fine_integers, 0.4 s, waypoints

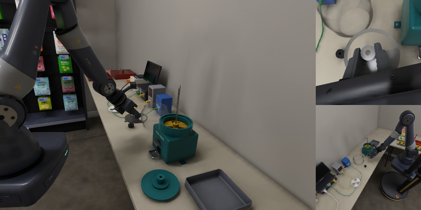R 426 294 145, 53 42 -73, 62 -79 0, 25. Camera 439 -480 518, 10 92 -39, 99 -9 5
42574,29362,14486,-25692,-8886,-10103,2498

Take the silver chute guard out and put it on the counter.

41346,30072,5268,-25518,-9205,-10021,1694
